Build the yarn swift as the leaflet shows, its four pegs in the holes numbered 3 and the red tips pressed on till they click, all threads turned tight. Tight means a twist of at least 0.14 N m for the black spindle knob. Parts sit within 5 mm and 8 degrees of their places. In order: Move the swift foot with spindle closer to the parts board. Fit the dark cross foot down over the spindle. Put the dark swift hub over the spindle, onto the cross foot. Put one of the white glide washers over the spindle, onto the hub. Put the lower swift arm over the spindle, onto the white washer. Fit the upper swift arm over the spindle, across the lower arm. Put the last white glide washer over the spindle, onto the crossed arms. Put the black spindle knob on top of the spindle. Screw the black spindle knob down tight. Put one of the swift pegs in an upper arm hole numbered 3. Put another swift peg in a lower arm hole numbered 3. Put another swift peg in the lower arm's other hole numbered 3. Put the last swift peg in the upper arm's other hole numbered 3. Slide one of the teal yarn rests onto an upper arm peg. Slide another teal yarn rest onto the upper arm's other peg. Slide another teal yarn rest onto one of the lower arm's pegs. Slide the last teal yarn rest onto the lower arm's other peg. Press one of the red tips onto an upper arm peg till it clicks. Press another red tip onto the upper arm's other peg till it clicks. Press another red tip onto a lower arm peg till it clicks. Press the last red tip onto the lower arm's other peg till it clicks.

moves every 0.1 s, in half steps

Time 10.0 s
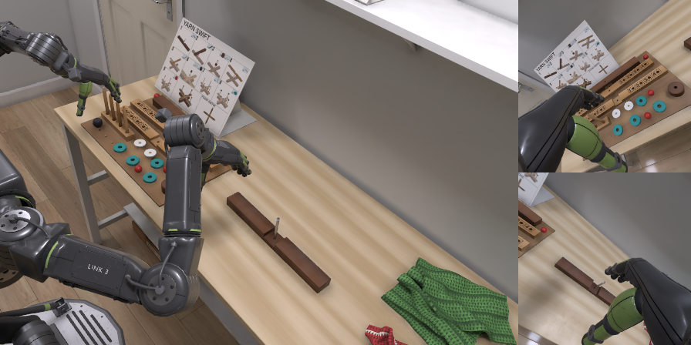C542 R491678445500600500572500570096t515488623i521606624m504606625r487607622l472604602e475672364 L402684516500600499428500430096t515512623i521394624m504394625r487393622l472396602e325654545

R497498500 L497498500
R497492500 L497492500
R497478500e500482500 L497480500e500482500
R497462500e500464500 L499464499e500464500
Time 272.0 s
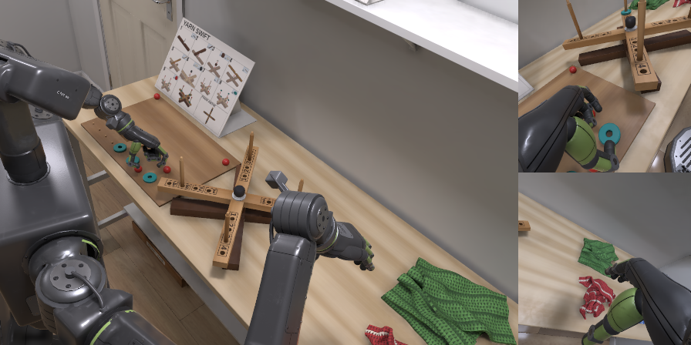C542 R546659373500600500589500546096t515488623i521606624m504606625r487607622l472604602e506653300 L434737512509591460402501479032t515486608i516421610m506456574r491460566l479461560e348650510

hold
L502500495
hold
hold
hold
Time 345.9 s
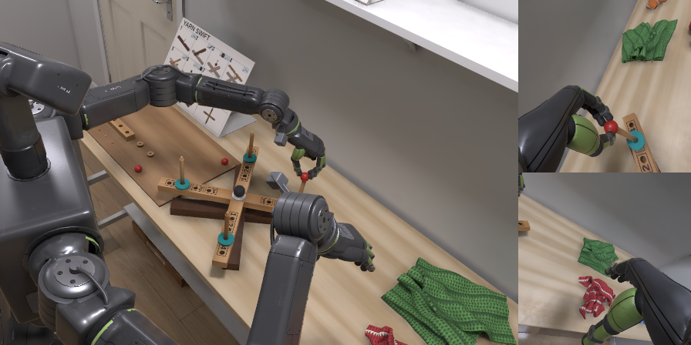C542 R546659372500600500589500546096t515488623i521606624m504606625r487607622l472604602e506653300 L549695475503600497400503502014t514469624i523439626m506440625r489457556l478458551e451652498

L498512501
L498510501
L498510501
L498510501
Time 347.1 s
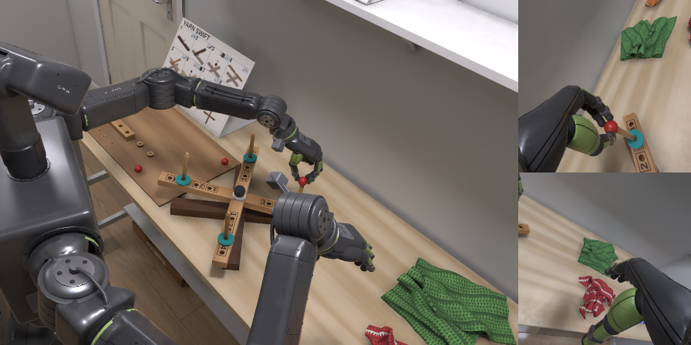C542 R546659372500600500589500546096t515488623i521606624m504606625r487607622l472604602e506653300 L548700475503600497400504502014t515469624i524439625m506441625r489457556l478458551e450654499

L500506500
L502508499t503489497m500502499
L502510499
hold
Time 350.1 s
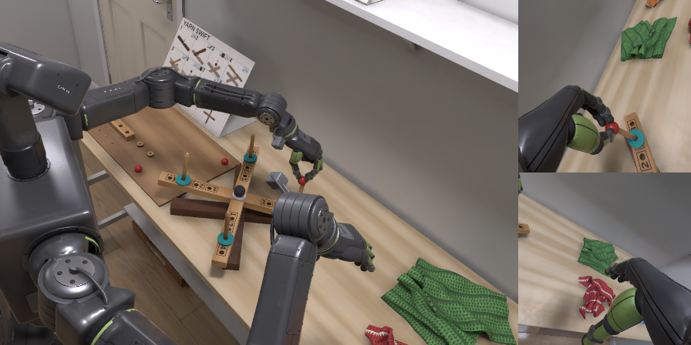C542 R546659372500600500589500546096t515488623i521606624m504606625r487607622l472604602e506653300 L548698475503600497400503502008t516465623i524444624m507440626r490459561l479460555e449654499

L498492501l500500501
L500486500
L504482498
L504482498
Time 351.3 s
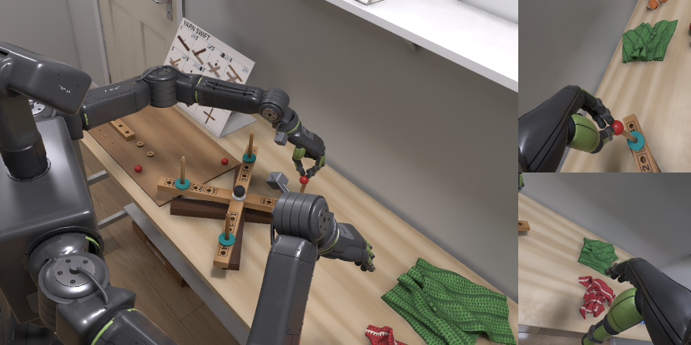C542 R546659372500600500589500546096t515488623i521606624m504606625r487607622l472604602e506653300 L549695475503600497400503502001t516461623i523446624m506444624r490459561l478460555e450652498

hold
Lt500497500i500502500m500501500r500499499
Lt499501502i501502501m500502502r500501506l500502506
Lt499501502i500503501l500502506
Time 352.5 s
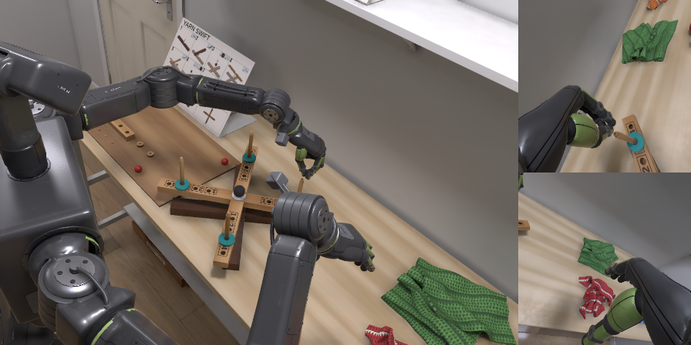C542 R546659372500600500589500546096t515488623i521606624m504606625r487607622l472604602e506653300 L550695474503600497400503502000t515457624i524450625m506449625r490459562l479461556e451653497

Lt500497499r500499498
hold
Lr500499500
Lt501496499m500502499r500500501
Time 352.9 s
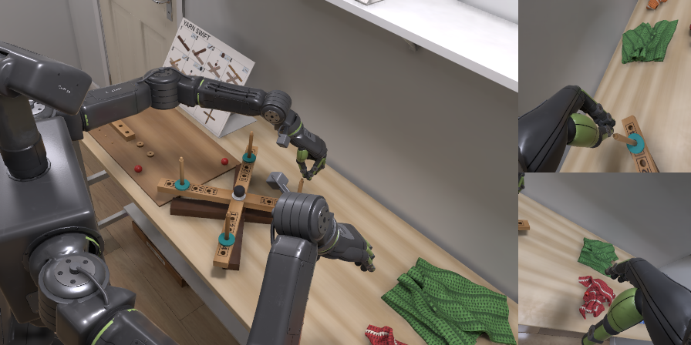C542 R546659372500600500589500546096t515488623i521606624m504606625r487607622l472604602e506653300 L551696474503600497400503502000t515458624i523450626m506449625r490459560l479460555e452653497

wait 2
Ri501500500r500487501l500497502
Ri502500500m501500500r500460494l502476507 Lt500496499l500500501
Rm502500500r502439468l506444494
Ri502500500m502500500r503448451l507438465
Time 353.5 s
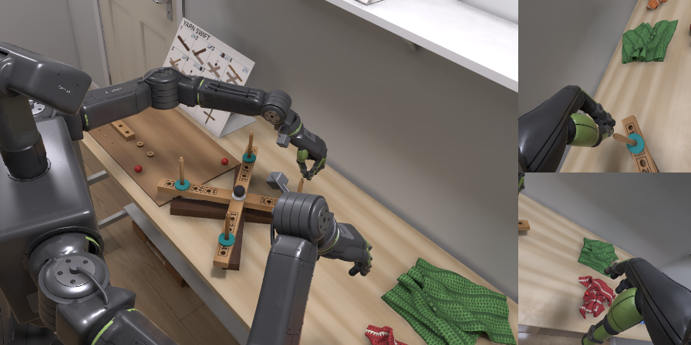C542 R546659372500600500589500546096t515488623i523605624m505606625r487566615l474578609e506653300 L551696474503600497400503502000t515458624i523450626m506449625r490459561l479460555e452653497

Rr502474452l505460454 Li500502499
Rr501494473l502489463 Lr500500501
Rl500500487
Rl501500497 Lt501496499
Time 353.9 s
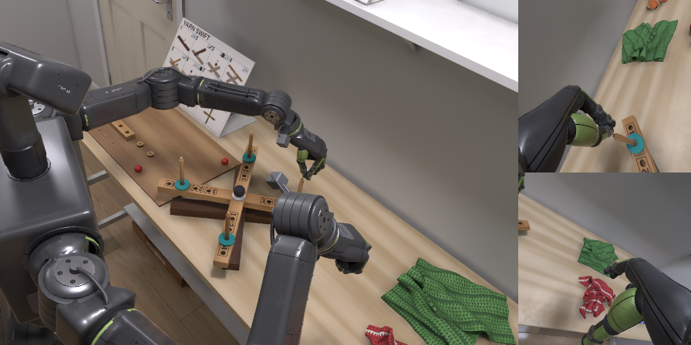C542 R546659372500600500589500546096t515488623i524605624m506606625r490540567l479538562e506653300 L551696474503600497400503502000t515459625i524452625m506449625r490459562l478460556e452653497

Rr500500499l501500498 Lt501496499m500501500l501500501
Rl500501497 Li500499500
Lr500500501
R501504502t500511501i500485501m500488500 Lt501496499l500500501
R509518500500502500500t500512501 Lt500497499r500501501
R520538500500504500500t500513501i500487500m500488500
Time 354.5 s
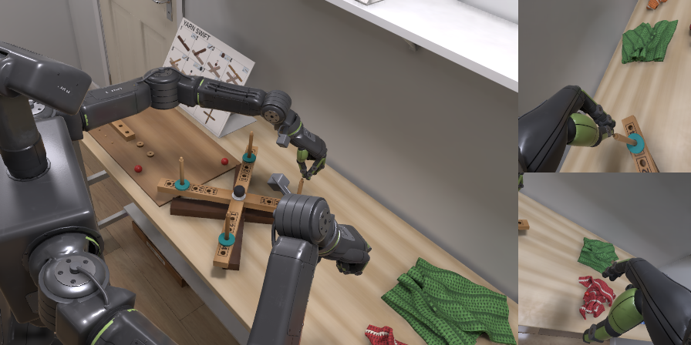C542 R547661373500600500589500545084t515496624i524593626m506597625r490540566l478539560e506654299 L551696474503600497400503502000t514459625i523452625m506449625r490459563l479460557e452653497

R530556499500504500500t500512500i500490500m500488500
R539570498499504498500t500513500i500488500m500488500
R545580497499506498500t500512500i500488500m500488500 Lm500502499
R547586498500508500500t500511500i500496500m500488500
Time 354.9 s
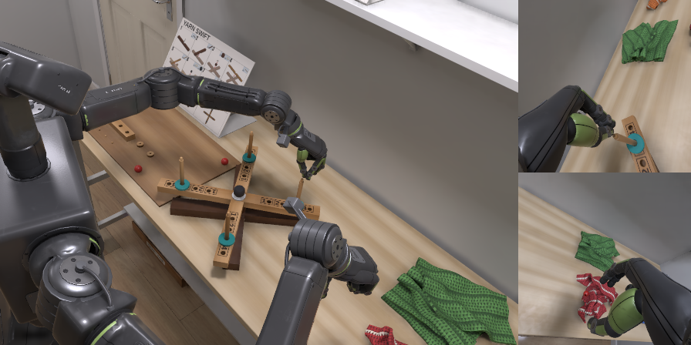C542 R554674372500600500590500543060t515509624i524582626m506585625r490540566l478539560e504658298 L551696474503600497400503502000t514459625i523452625m506449625r490460563l479460557e452653497

R548586500500508500500t500504500i500495500m500495500
R548586500499506498500t500503500i500497500m500495500 Li501498500
R548586500499506498500t500503500
R547586498501506497500t500508499i500496499m500494499r500500499l501500499
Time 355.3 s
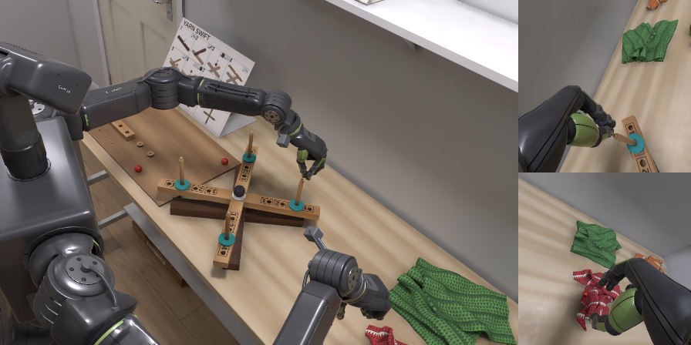C542 R567695372499600500593501537045t515516624i524576625m506576625r490540566l478539560e504664299 L551696474503600497400503502000t514459625i524452625m507450625r490460563l479460557e452653497

R547586498501506497500t500502500i500499500m500499500l501500500 Lm500501500
R547586498499508498500i500501500
R548584500499508498500 Lr500500501
R545580501500506500500i500501500 Lt500497499l500501501
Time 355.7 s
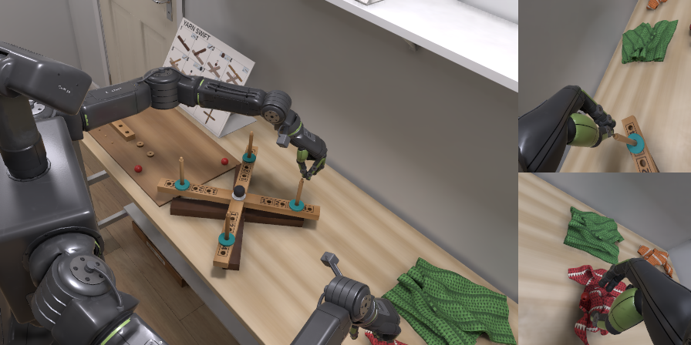C542 R578715371500600500595500532041t515519624i524575625m506575625r490540566l479539559e505671304 L551696474503600497400503502000t514459625i524452625m507450626r490460564l479460557e452653497

R539572499502506499500
R532558498501506497500
R522540501
R512520501
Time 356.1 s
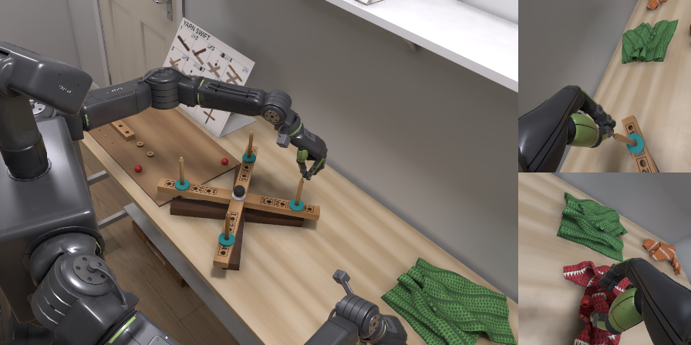C542 R586728371500600500596500529042t515518624i524575625m506575625r490540566l479539559e507676310 L551696474503600497400503502000t514460625i524452625m507450626r490460564l478461558e452653497

R503506501
hold
hold
R498496501
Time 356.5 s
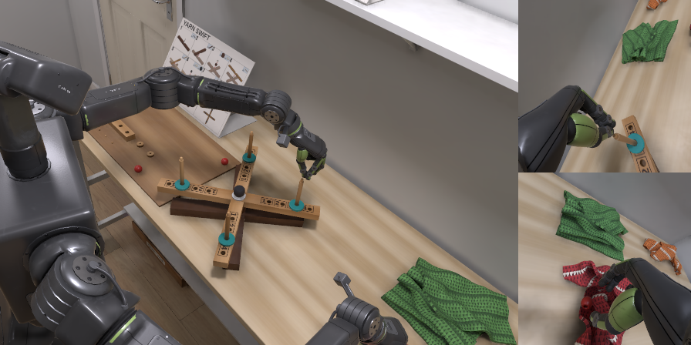C542 R587729371500600500596500529042t515518624i524575625m506575625r490540566l479539559e507677310 L551696474503600497400503502000t514460625i524452625m507450626r490460564l478461558e452653497

hold
hold
Li500498500
hold
hold
Lt501496499
hold
hold
Lt500496499
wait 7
Lt500497499
hold
Rt500497501i499504501m500497498 Li501498500
Rt500489502i497513502m499483489
Rt500478501i495520501m499472472
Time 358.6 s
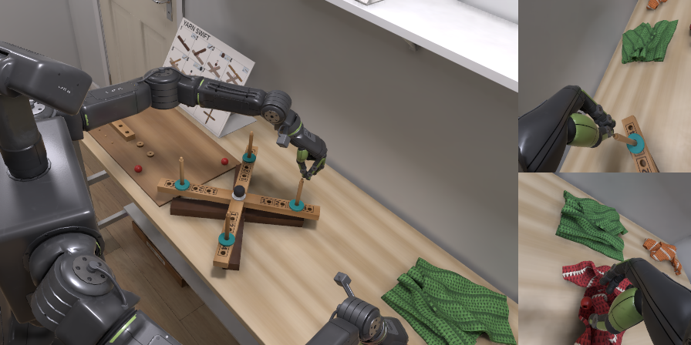C542 R587729371500600500596500529048t515512626i522584627m505564619r490540566l479539559e507677310 L551696474503600497400503502000t514460625i524452625m507450626r490460564l478461558e452653497

Rt500474498i494524498m500475461
Rt500480497i494518497m501485465
Rm501497479
Rm501497491
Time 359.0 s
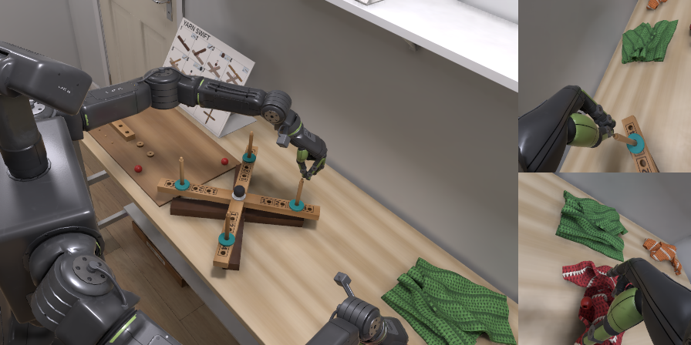C542 R587729371500600500596500529071t515489623i516604624m506544579r490540566l479539559e507677310 L551696474503600497400503502000t514460625i524452625m507450626r490460564l478461558e452653497

Rm500499494
hold
hold
R498502501500492500500t500515501i500489501
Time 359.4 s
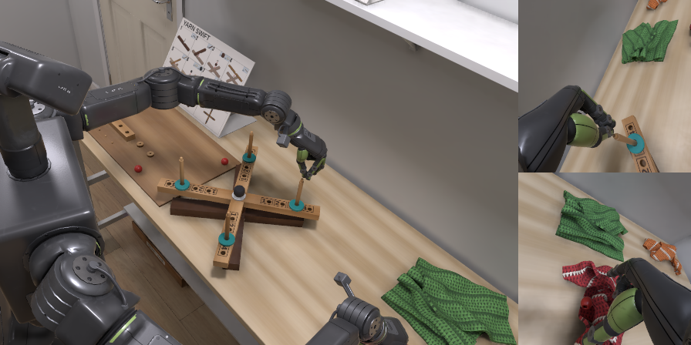C542 R587729371500600500596500530070t515488623i515604624m506543574r490540566l479539559e507677310 L551696474503600497400503502000t514460625i524452625m507450626r490460564l478461558e452653497

R501508502500484500500t500516501i500488501
R501512502500478500500t500515501i500487501
R501516502500474500500t500512500i500489500
R500520500500480500500t500513500i500488500
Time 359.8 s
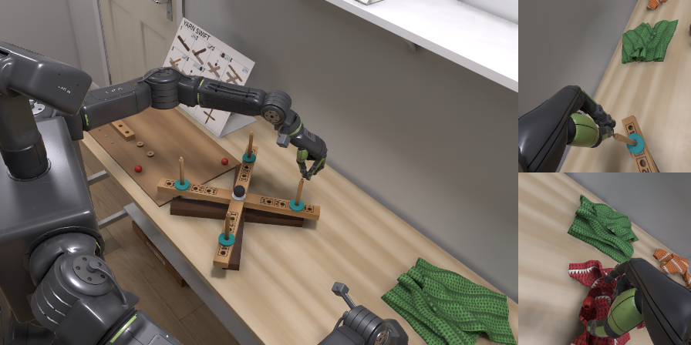C542 R588733371500600500589500545043t515508625i515587626m506543574r490540566l479539559e507677311 L551696474503600497400503502000t514460625i524452625m507450626r490460564l478461558e452653497

R500524500499490498500t500513500i500489500
R498522501499496498500t500511500i500489500
R496520502t500509500i500489500
R496516500t501506499i501491499m500500499l500500499
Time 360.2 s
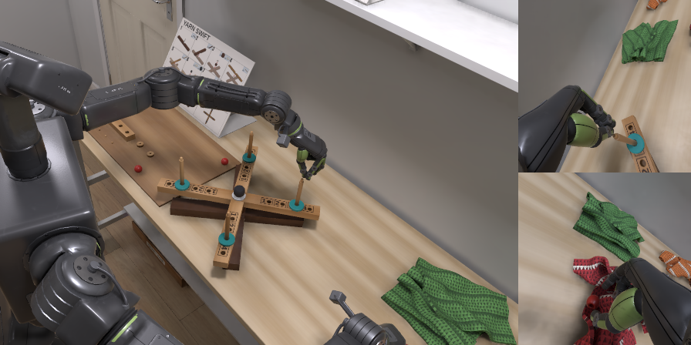C542 R588738371500600500588500548022t515521625i515573626m506543574r490540566l479539559e507679312 L551696474503600497400503502000t514460625i524452625m507450626r490460564l478461558e452653497

R496510500t500501500i500495500m500501500l500500501
R498502501500500500500t500504499i500493499l500501500 Li500498500
Rt501517496i502481495m500500498r500501498l500501498
Rt500505499i500495499m501500500r500501500l500500499
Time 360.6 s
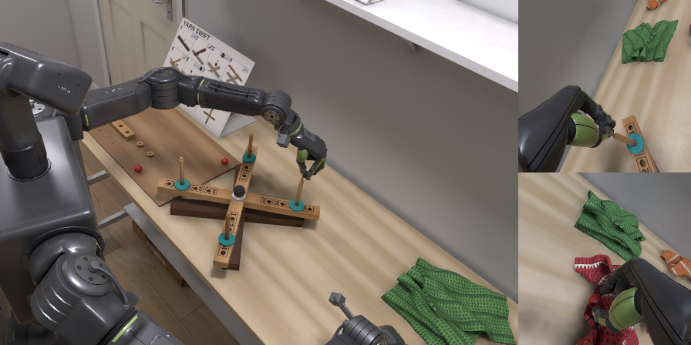C542 R588739371500600500588500548006t516531622i517559623m506544573r490540565l479540558e507680312 L551696474503600497400503502000t514460625i523452625m507450626r490460564l478461558e452653497

Rt500497501i499506501m500500501r500500501l500499501 Lt501496499
Rl500500501
Rl500500501
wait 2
Lt500496499
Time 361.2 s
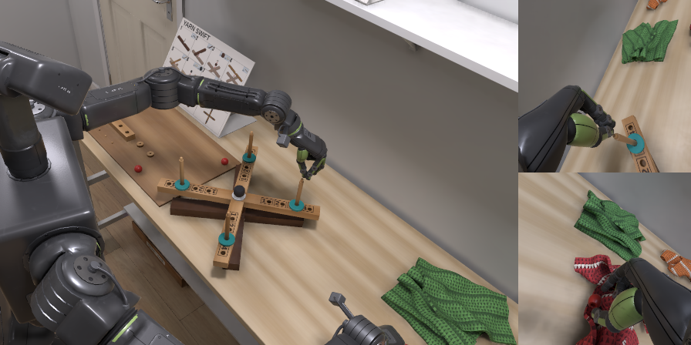C542 R588739371500600500588500548018t515523624i515570625m506544575r490540566l478539560e507680312 L551696474503600497400503502000t514460625i524452625m507450626r490460564l478461558e452653497

hold
hold
hold
hold
Lt500497499
Li501498500
hold
hold
hold
hold
R494494501
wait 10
R496498502
